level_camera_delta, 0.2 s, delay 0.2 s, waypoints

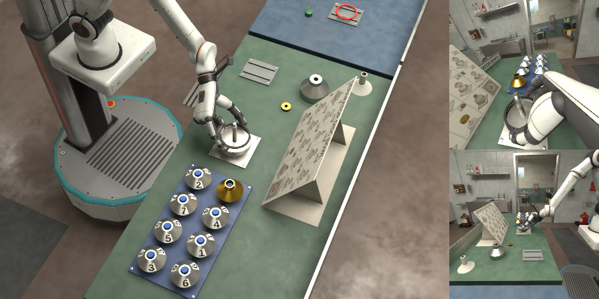R -9 1596 1130, 60 70 -38, -52 -1 -85, 64, tips 21 6 176, 21 122 178, 9 62 100, -14 58 89, -30 56 81. Base. Camera 1671, -2 83 56, 100 2 0

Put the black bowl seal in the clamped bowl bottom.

R498505500500500500487t501506500i501495500m500500501r500500500l500500500 B500500500
